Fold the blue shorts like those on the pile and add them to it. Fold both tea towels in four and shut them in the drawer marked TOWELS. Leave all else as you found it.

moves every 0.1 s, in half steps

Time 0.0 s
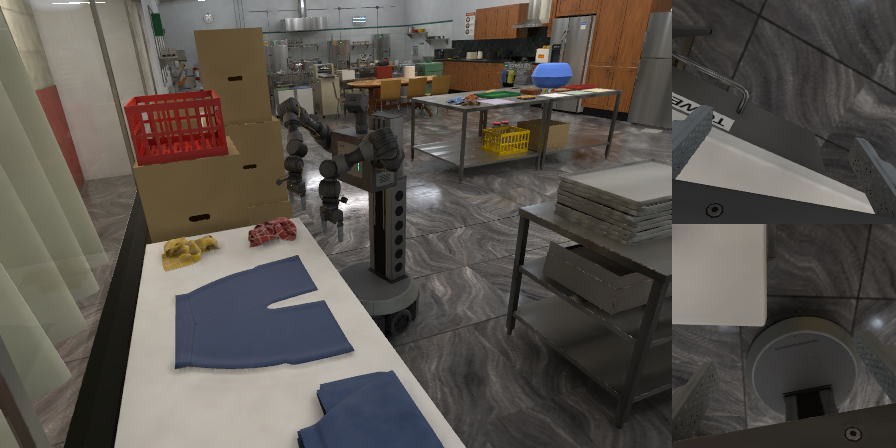C523 R441690747500600500444500583110e437577796 L486693659500600500556500417110e541595660

hold
E510496
E534487
E569475
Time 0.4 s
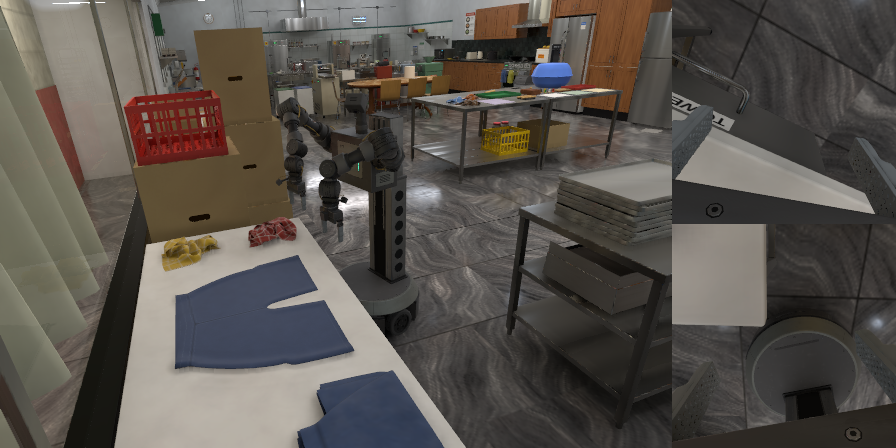C523 R442690747500600500444500583110e437577796 L486693659500600500556500417110e541595660

E602463
E625454
E631452
E618457
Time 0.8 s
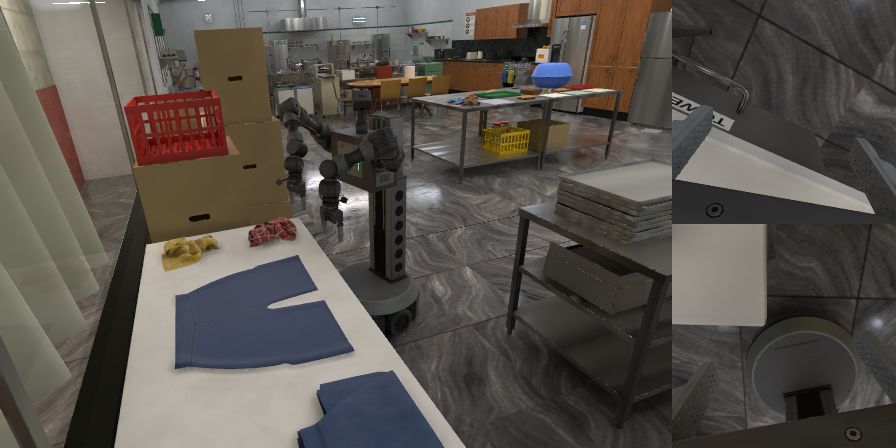C523 R442690747500600500444500583110e437577796 L486693659500600500556500417110e541595660

E589467
hold
hold
hold
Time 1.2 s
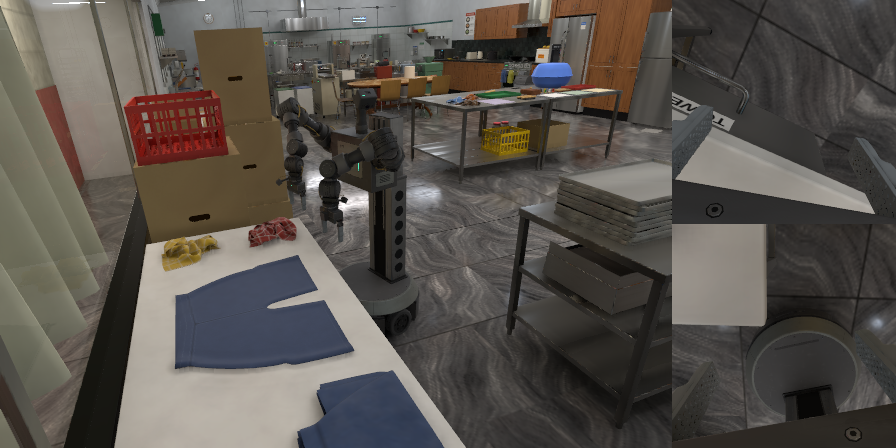C523 R442690747500600500444500583110e437577796 L486693659500600500556500417110e541595660

hold
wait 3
R500498500 L500498500
R500490500e500490500 L500490500e500490500
R500476500e500476500 L500476500e500476500
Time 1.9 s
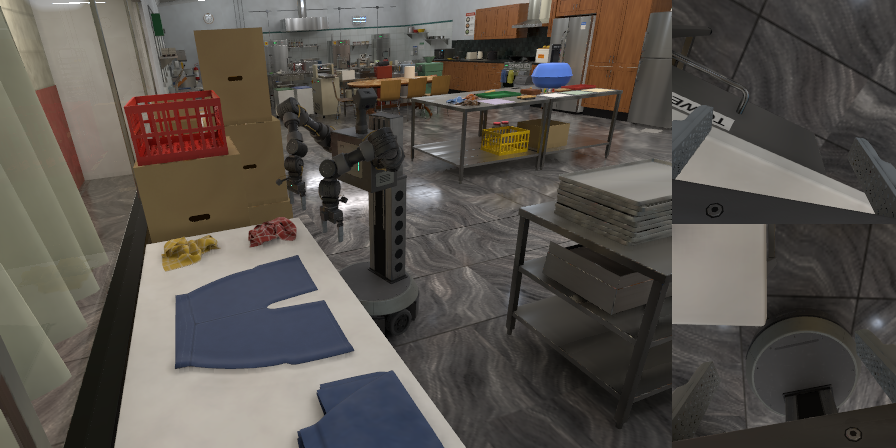C523 R442689747500600500444500583110e437577796 L486692659500600500556500417110e541594660

R500462500e500462500 L500462500e500462500
R501450503e501452503 L499450502e502454501
R499442502e503448505 L499442502e501448503
R500446500e501450504 L500446500e501450503
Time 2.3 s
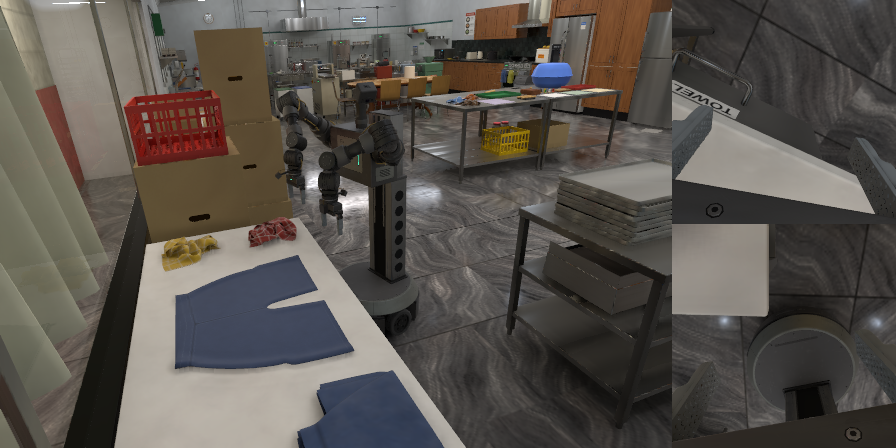C523 R442680747500600500444500583110e437568796 L486683659500600500556500417110e541586660

R500454500e500456500 L502452501e502454501
R500458500e500456500 L500456500e500456500
R500460500e501458498 L500458500e500456500
R500456500e500456500 L500456500e498456499
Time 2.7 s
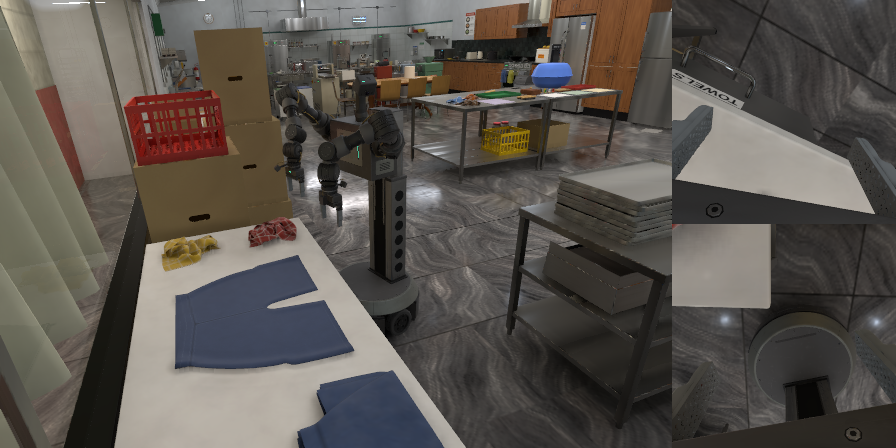C523 R441671747500600500444500583110e437559796 L486674659500600500556500417110e541577661

R500456500e498456499 L499456502e500456500
R500454500e498456499 L499456502e500456500
R500456500e500454500 L500456500e500456500
R499454502e500454500 L500454500e500454500
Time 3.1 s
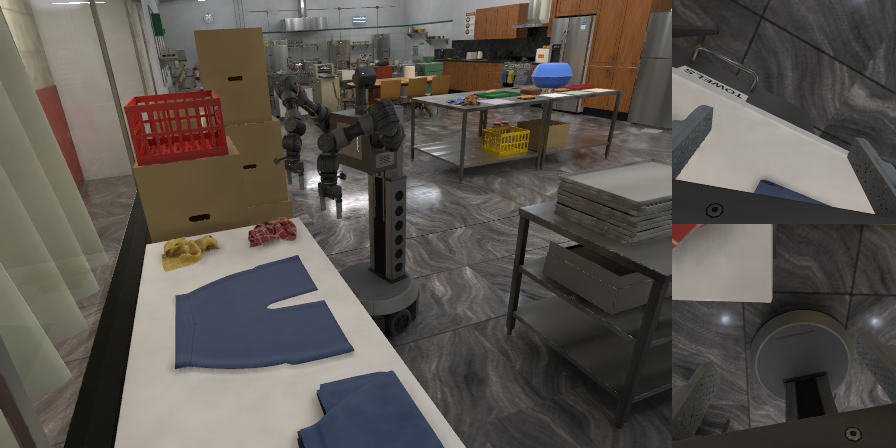C523 R442662747500600500444500583110e437550796 L486666659500600500556500417110e541568660

R499456502e500454500 L500454500e500454500
R502456501e498456499 L500456500e500454500
R500462500e499460496 L500462500e499458497
R500472500e497468495 L500472500e497468497
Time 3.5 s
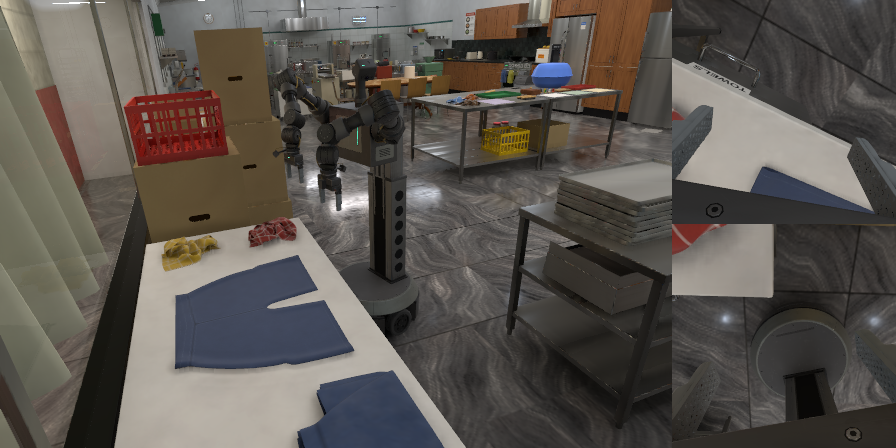C523 R442654747500600500444500583110e437542796 L486657659500600500556500417110e541559660

hold
hold
hold
hold
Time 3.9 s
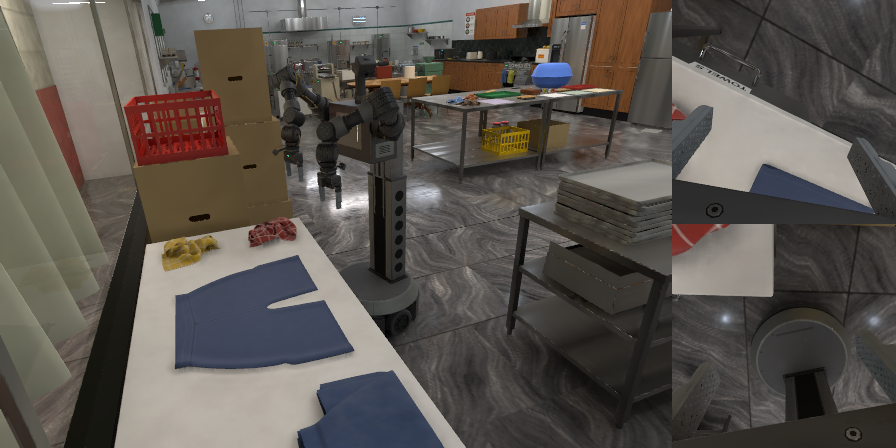C523 R441652747500600500444500583110e437540796 L486656659500600500556500417110e541557660

hold
hold
B500500502
B500500508
B500500517
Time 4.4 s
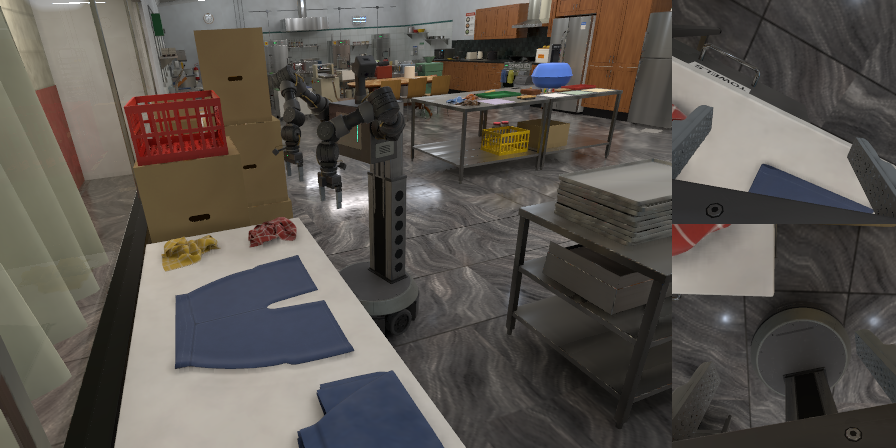C523 R442652746500600500444500583110e437540795 L487655659500600500556500417110e542557660

B500500527
L504500499 B500500537
R503498497 B500500545
L504500500 B500500553
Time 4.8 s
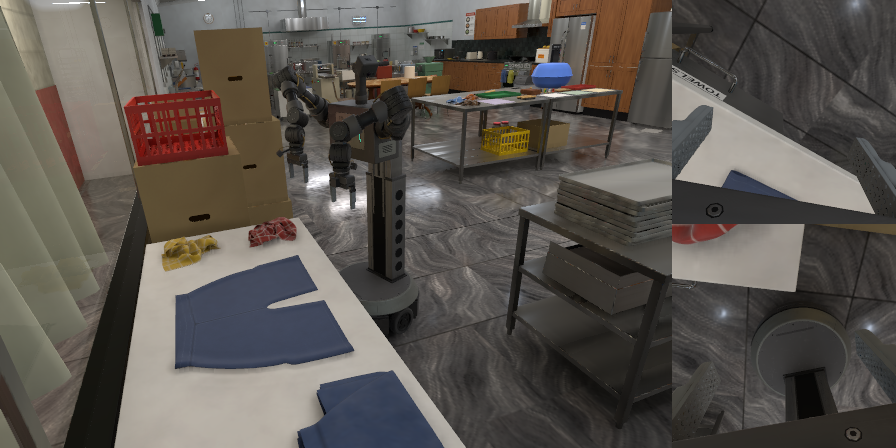C523 R448652737500600500436500577110e439540785 L501656654500600500564500423110e556557661

R503500499 B500500560
B500500566
L502498501 B500500573
B500500578
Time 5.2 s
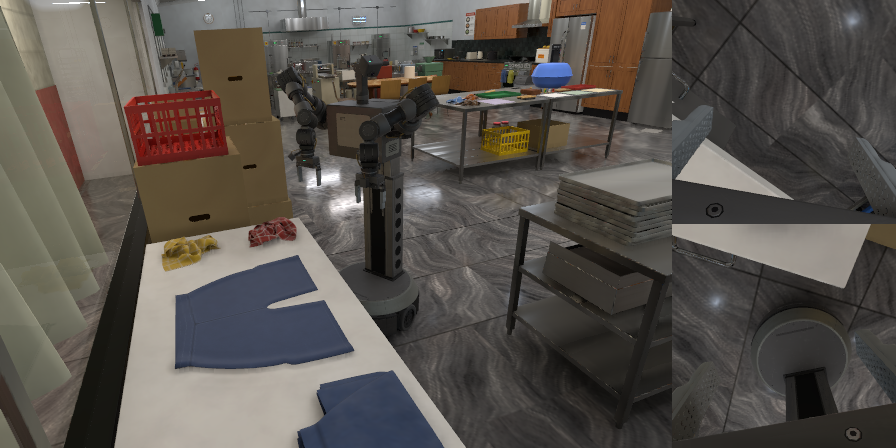C523 R463652722500600500423500564110e445540767 L530655650500600500577500436110e583557667

B500500582
B500500584
R501498501 B500500586
B500500587
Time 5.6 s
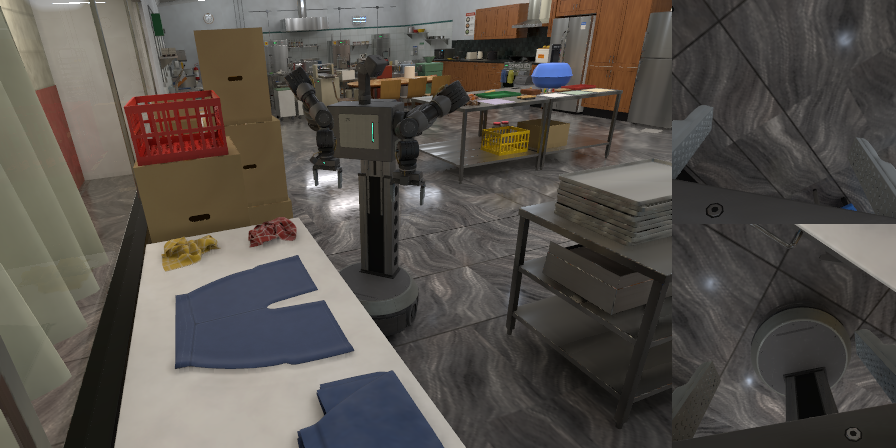C523 R486652707500600500410500544110e457540746 L569655653500600500590500456110e616557682

B500500586
B500500585
B500500584
B500500581
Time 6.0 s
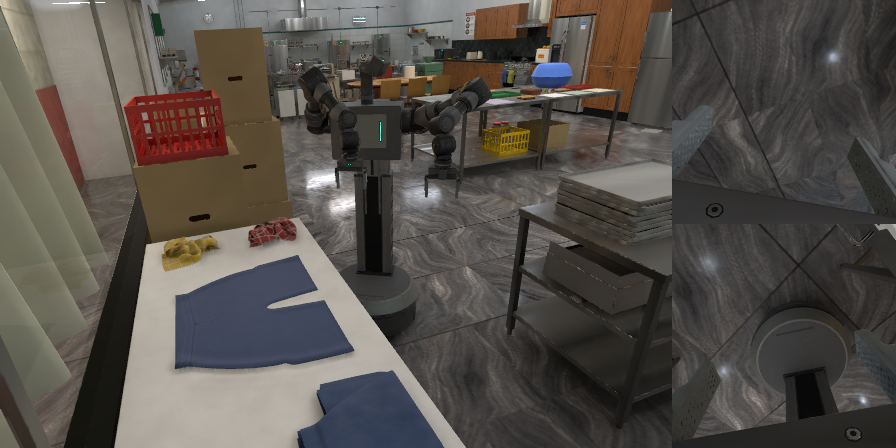C523 R512652697500600500402500521110e475540729 L605655665500600500598500479110e644557705

B500500576
B500500570
B500500564
B500500556
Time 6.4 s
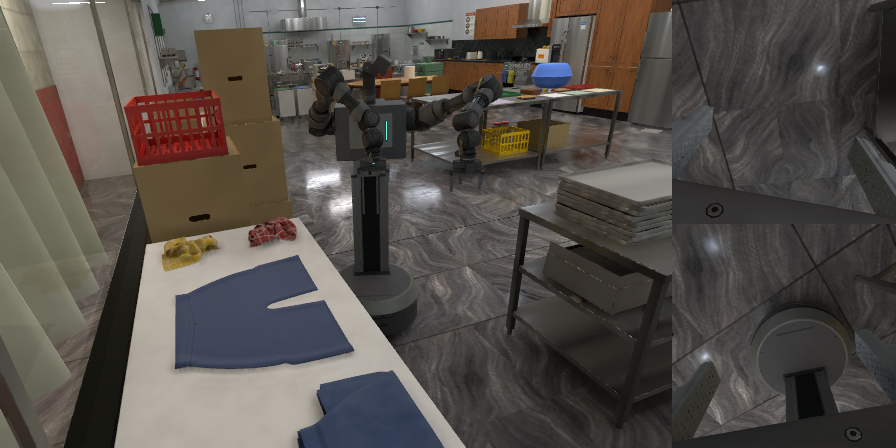C523 R535652694500600500400500500110e492540717 L633655682500600500600500500110e663557728

R498500499 B500500550
B500500541
L498500498 B500500533
R496500501 B500500524
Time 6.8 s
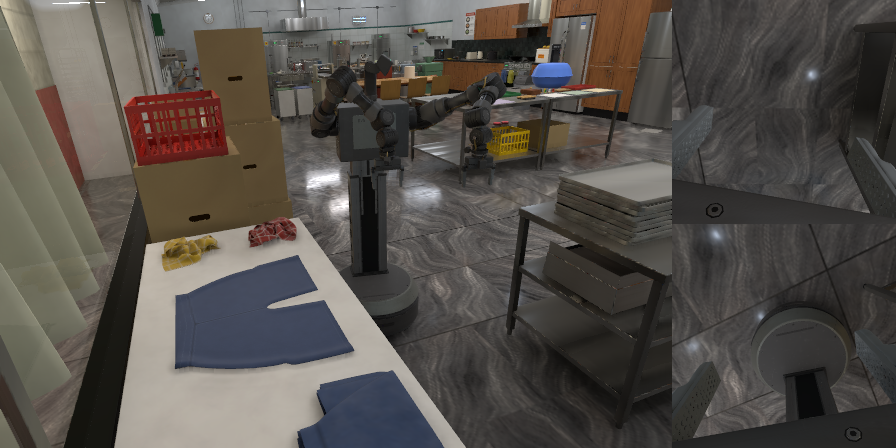C523 R550652695500600500401500488110e504540712 L648655695500600500599500512110e672557744

B500500514
R496500499 L496498499
B504500501
B509500499
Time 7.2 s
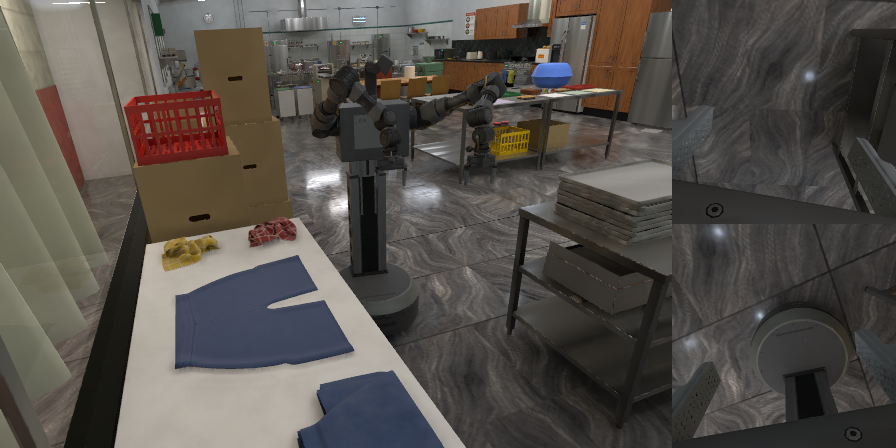C523 R552652695500600500401500485110e506540711 L650655697500600500599500515110e673557747

B515500499
B521500499
B527500500
B533500500
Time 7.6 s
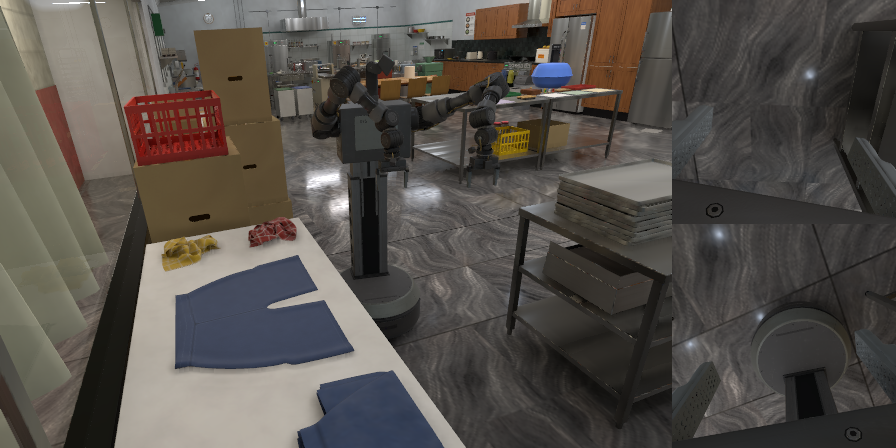C523 R553652687500600500401500485110e507540703 L652655689500600500599500514110e674557739

B538500500
B543500500
B548500500
B552500499
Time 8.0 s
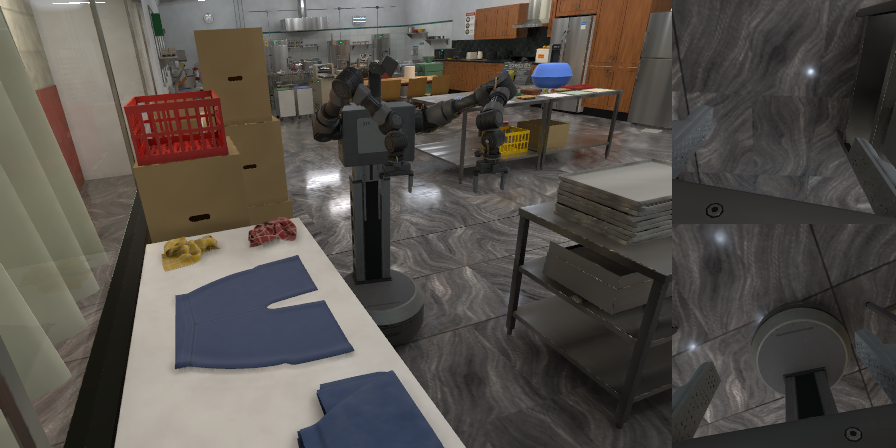C523 R556652670500600500401500485110e510540686 L654655672500600500599500515110e677557722

B557500499
B561500499
L500500498 B565500500
B568500500
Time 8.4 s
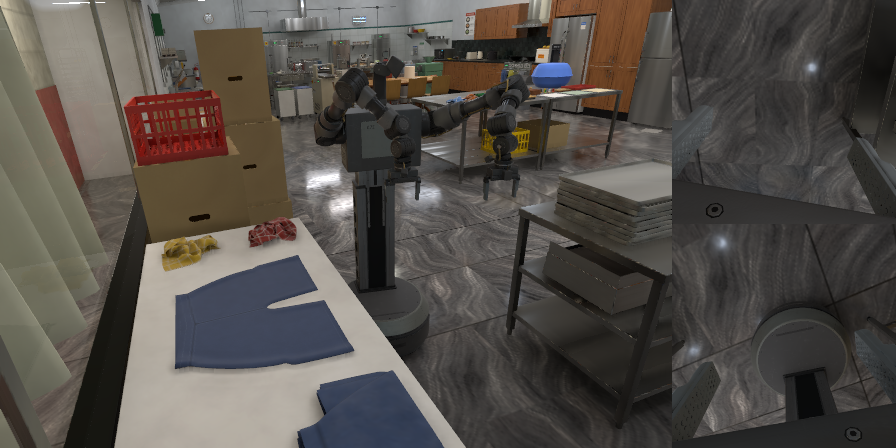C523 R559652646500600500401500486110e513540662 L657655647500600500599500514110e680557698

B571500500
R500500500 B573500499
B575500499
B577500500
